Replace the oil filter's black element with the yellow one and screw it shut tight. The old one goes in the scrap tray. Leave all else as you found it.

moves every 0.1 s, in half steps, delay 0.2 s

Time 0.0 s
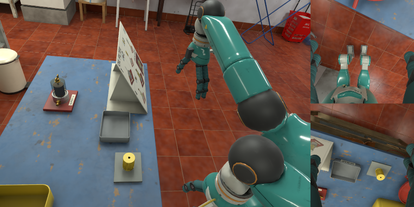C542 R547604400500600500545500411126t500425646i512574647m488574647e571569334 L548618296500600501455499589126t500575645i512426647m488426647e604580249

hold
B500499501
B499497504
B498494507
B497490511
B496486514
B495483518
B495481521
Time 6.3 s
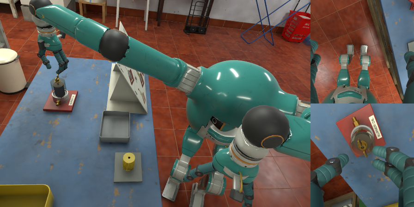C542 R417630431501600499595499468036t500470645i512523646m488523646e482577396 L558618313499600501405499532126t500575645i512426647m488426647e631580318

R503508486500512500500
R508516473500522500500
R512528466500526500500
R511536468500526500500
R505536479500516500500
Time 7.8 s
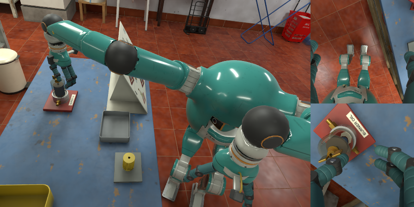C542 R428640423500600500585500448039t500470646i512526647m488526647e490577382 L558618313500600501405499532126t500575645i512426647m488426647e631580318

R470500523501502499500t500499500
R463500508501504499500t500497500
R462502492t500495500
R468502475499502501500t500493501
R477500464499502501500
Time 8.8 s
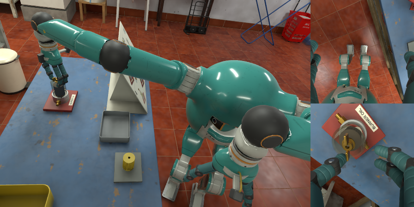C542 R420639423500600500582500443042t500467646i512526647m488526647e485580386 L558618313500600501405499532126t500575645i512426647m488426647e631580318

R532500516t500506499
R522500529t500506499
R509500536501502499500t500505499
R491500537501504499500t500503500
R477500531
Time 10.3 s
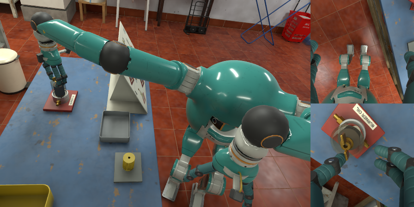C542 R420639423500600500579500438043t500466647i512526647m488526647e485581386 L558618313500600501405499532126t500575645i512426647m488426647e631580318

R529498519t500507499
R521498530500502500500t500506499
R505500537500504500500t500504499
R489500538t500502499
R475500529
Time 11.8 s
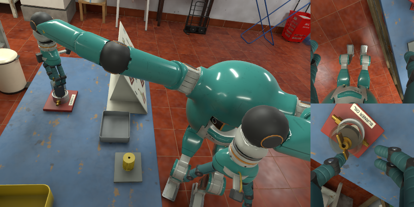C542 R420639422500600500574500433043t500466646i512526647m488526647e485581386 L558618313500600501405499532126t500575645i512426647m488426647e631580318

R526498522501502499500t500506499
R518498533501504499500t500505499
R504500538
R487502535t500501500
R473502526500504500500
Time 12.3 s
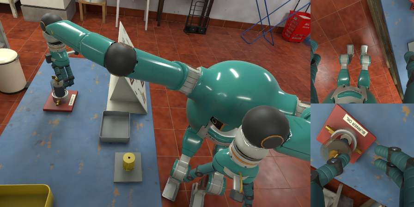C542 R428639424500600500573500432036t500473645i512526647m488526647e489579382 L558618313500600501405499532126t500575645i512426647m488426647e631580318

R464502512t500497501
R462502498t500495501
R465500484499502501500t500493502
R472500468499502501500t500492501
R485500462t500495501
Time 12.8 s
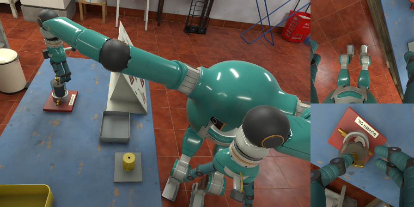C542 R422639430500600500572500430032t500478644i512526647m488526647e484581389 L559618313499600501405499532126t500575645i512426647m488426647e631580318

R495500469500500500500t500498500
R499500496t500501500
R497500523
R495500535t500503499
R497500534t500503499
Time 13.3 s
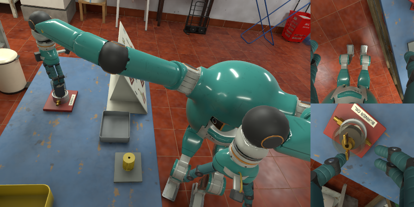C542 R418639424500600500570500429042t500468646i512526647m488526647e483582388 L558618313500600501405499532126t500575645i512426647m488426647e631580318

R498500521
hold
hold
hold
R500500500500498500500t500504500i500495500m500495500
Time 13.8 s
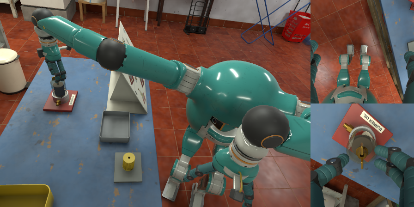C542 R417639430500600500571500429038t500471645i512526647m488526647e481582392 L558618313500600501405499532126t500575645i512426647m488426647e631580318

R500500500500494500500
R500500500500494500500t500504500i500495500m500495500
R501500499500494500500t500504500i500495500m500495500
R501500499500492500500t500504500i500495500m500495500
R500500500500492500500t500504500i500495500m500495500
R500500500500492500500t500504500i500495500m500495500
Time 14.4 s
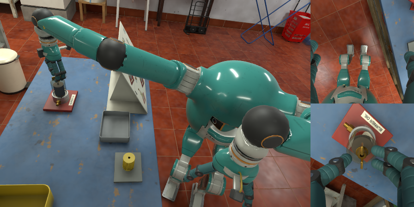C542 R417639430500600500573500432028t500476645i512521647m488521647e481582392 L558618313500600501405499532126t500575645i512426647m488426647e631580318

R500500500500492500500t500504500i500495500m500495500
R499500499500490500500t500504500i500495500m500495500
R499500499500486500500t500504500i500495500m500495500
R500500500500480500500t500504500i500495500m500495500
R501500501500472500500t500504500i500495500m500495500e503486506
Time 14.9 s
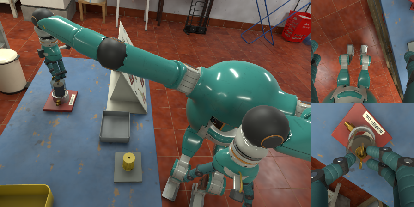C542 R417639430500600500579500439014t500482645i512513647m488513647e481581392 L558618313500600501405499532126t500575645i512426647m488426647e631580318

R501500501500448500500t500504500i500499500m500495500
R499498501500422500500t500504500m500495500
R499498501500410500500t500501499i500496498m500499499e503496503
R499498501500408500500t500505498i500491497m500496498
R500496503500408500500t500509496i500486495m500494497e499504499
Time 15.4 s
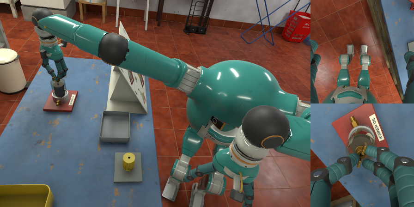C542 R418639430500600500597500476005t500487645i512512648m488506647e482578394 L558618313500600501405499532126t500575645i512426647m488426647e631580318

R499496501500412500500t500510495m500493496
R499498501501444501500t500510495i500487494m500492496
Ri500492497m500490496
R499498499500498500500t500509496
hold
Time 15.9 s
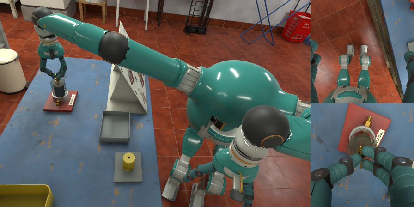C542 R417638430500600500588500547000t500491644i512507646m488506646e483578394 L558618313500600501405499532126t500575645i512426647m488426647e631580318

Rt500507497i500495498m500491496
R500496500t500505498i500496499m500492497
R501476499
R506456492500496500500t500506498
R523456472500486500500e519494468
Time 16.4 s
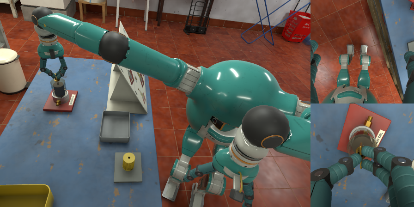C542 R418638430500600500587500550000t500490644i512507647m488505646e483577394 L558618313500600501405499532126t500575645i512426647m488426647e631580318

R541466450500476500500i500497498e532496441
R554484435500470500500e550490427
R561500425500466500500
R562522426501466499500
R556542432501468499500t500507496i500496498m500491495
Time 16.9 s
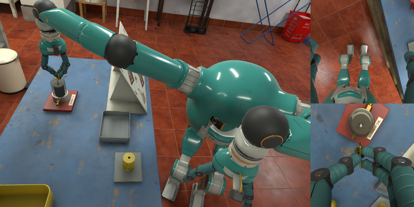C542 R425629421500600500578501563000t500490644i512507646m488505646e490575384 L558618313500600501405499532126t500575645i512426647m488426647e631580318

R544564444499474499500t500509496i500495498m500490495
R535580455499478499500t500510496i500494498
R528590465500482500500t500508496i500495498
R523592469500486500500t500509496i500494498m500490495
R519588476500490500500
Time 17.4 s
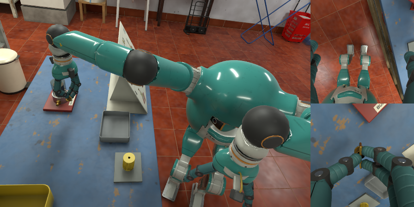C542 R438640405500600500560500580000t500490644i512507646m488505646e504576368 L558618313500600501405499532126t500575645i512426647m488426647e631580318

R513582482500492500500
R506564492
R503544497
R500530500t500507497i500496498m500491495
R500520500t500505498i500498499m500492496
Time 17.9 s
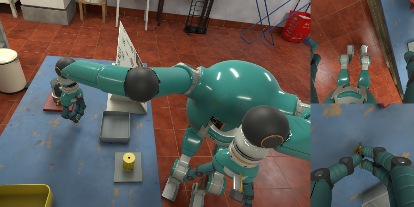C542 R444664399500600500550500586000t500491644i512506647m488505646e505584362 L558618313500600501405499532126t500575645i512426647m488426647e631580318

R500510500
hold
Rt500507497i500496498m500491496
Rt500509496i500495498
Rt500507497i500496498m500492496
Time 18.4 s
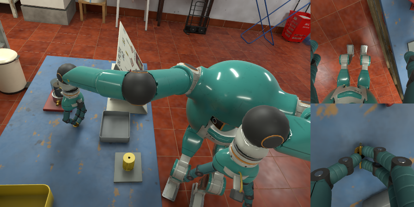C542 R444669399500600500550500586000t500490644i512507647m488505646e504586361 L558618313500600501405499532126t500575645i512426647m488426647e631580318

R500500500t500502499i500499500m500497499
R500498500t500499500i500501500m500501500
Rt500498500i500503500m500502500
Rt500497500i500504500m500503500
Rt500496500i500505500m500504500
R500496500t500487500i500514500m500515500
R499478501t500480501i500521500m500521501
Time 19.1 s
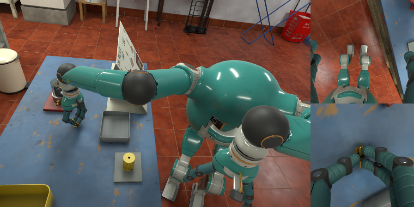C542 R444669399500600500550500586003t500488644i512509646m488507646e504586361 L558618313500600501405499532126t500575645i512426647m488426647e631580318

R497456503t500474501i500523500m500526501
R493434510t500472501i500527500m500527501
R487418518t500481500i500521500m500522500
R478414529t500491500
R470418538m500507499
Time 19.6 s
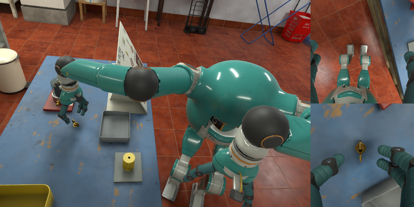C542 R443660400500600500550500586059t500459646i512535647m488535647e505582363 L558618313500600501405499532126t500575645i512426647m488426647e631580318

R461430549
R454444559
R445466567
R441484574
R439496572500500500500
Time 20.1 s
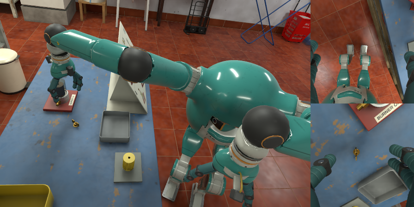C542 R434640411500600500550500586082t500450646i512548647m488549647e498575373 L558618313499600501405499532126t500575645i512426647m488426647e631580318

R446500565
R459502550
R473502532
R486500517
hold
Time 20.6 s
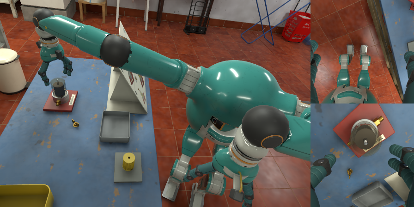C542 R419638428500600500550500586082t500450646i512549647m488549646e484578391 L558618313499600501405499532126t500575645i512426647m488426647e631580318

hold
hold
R501516499t500506500i500495500m500495500
R501534499
R500546500m500495500
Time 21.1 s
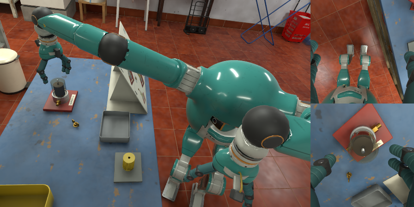C542 R417638430500600500550500586082t500450646i512549647m488549646e482579394 L558618313500600501405499532126t500575645i512426647m488426647e631580318

R500550500i500495500m500495500
R500542500i500495500m500495500
R500530500t500501500i500495500m500495500
R500516500t500504500i500495500m500495500
Rt500504500i500495500m500495500
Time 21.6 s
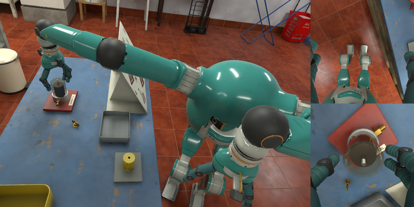C542 R417649430500600500550500586069t500456646i512542647m488542646e481582392 L558618313500600501405499532126t500575645i512426647m488426647e631580318

Rt500504500i500495500m500495500
Rt500505500i500495500m500495500
Rt500505500i500495500m500495500
Rt500505500i500495500m500495500
Rt500505500i500500499m500499500
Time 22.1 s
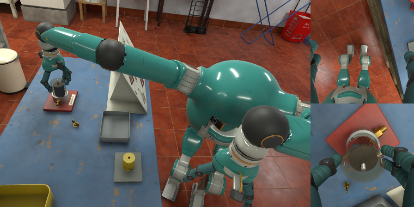C542 R417651430500600500550500586058t500460646i512536647m488535646e481583392 L558618313500600501405499532126t500575645i512426647m488426647e631580318

Rt500505499i500496499m500497499
Rt500515497i500488498m500489498
Rt500523493i500480495m500481495
R500496500t500525492i500479495m500479495
R500472500t500526492i500478495m500479495
R500442500
R501418499
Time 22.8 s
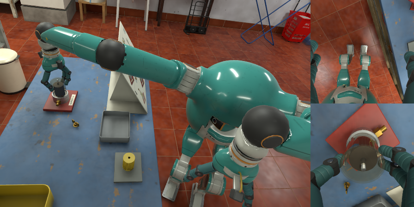C542 R417650430500600500550500586049t500466645i512532646m488532646e481583392 L558618313500600501405499532126t500575645i512426647m488426647e631580318

R501406499
R503408489
R502420470
R503450436
R503480405
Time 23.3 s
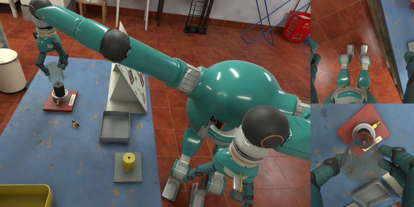C542 R418630429500600500550500586049t500466645i512532647m488532646e483576394 L558618313500600501405499532126t500575645i512426647m488426647e631580318

R502502390
R504518391
R503540400
R503562411
R500580428
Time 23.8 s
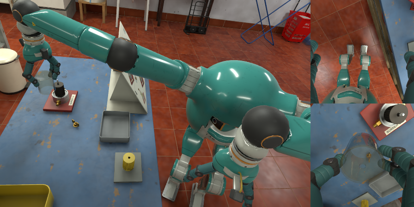C542 R419626402500600500550500586049t500466645i512532647m488532646e489576383 L558618313500600501405499532126t500575645i512426647m488426647e631580318

R500592442
R502598453e505540468
R502594462
R500580477
R499564490
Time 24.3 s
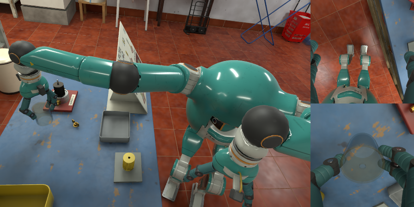C542 R419650385500600500550500586049t500466645i512532647m488532646e492587372 L558618313500600501405499532126t500575645i512426647m488426647e631580318

R500542497
R500524500
R500512500
hold
hold
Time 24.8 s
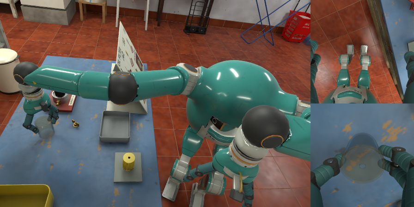C542 R419663383500600500550500586049t500466645i512532647m488532646e492594369 L558618313500600501405499532126t500575645i512426647m488426647e631580318

hold
Rt500513497i500489498m500489498
R500496500t500501500i500499500m500499500
Rt500499500i500501500m500501500
Rt500498500i500503500m500503500
Rt500497500i500504500m500504500
R500496500t500494500i500507500m500507500
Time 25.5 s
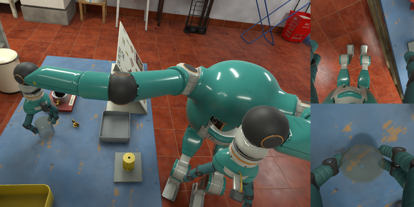C542 R419663383500600500550500586052t500464646i512534647m488533646e492594369 L558618313500600501405499532126t500575645i512426647m488426647e631580318

R501476501
R500450503
R500426506501502501500
R501412513501504501500
R501416533504510507500
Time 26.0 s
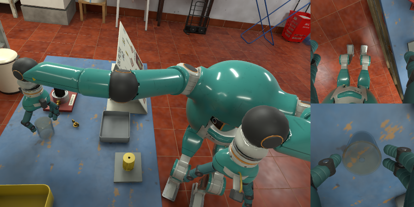C542 R419657384500600500550500586065t500458645i512541647m488540646e492592369 L558618313500600501405499532126t500575645i512426647m488426647e631580318

R500430558508518511500
R500458581511528514500
R498486596514532517500
R497500603518534519500
R497502603519534517500
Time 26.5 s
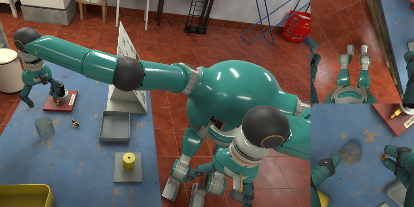C542 R419638396492600506562500579066t500458645i512541647m488541646e495583371 L558618313500600501405499532126t500575645i512426647m488426647e631580318

R498502599520534515500
R497500592518530513500
R497500572515524510500
R499500548511516506500
R500500523507508502500
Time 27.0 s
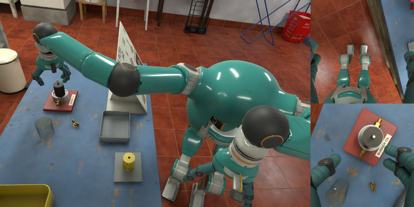C542 R418638423482595526583500556066t500458645i512541647m488541646e492589370 L558618313500600501405499532126t500575645i512426647m488426647e631580318

R500500506
R500500500501500501500
hold
hold
R500520500t500504500i500496500m500496500
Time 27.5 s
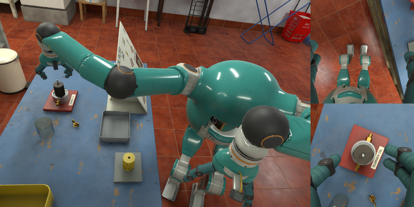C542 R418638430482593533587500549066t500458645i512541647m488541646e491591371 L558618313500600501405499532126t500575645i512426647m488426647e631580318

R501542499t500505500i500495500m500495500
R500556497t500505500i500495500m500495500
R499560499t500505500i500495500m500495500
R500550500t500505500i500495500m500495500
R500536500t500505500i500495500m500495500
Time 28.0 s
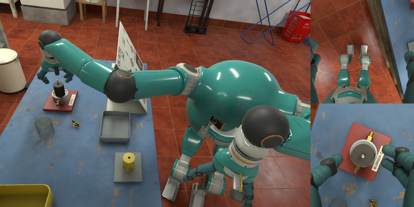C542 R418645430481593533587500549058t500462645i512537647m488537646e491595369 L558618313500600501405499532126t500575645i512426647m488426647e631580318

R500518500t500505500i500495500m500495500
Rt500505500i500495500m500495500
Rt500505500i500494500m500495500
Rt500505500i500494500m500495500
Rt500505500i500494500m500495500
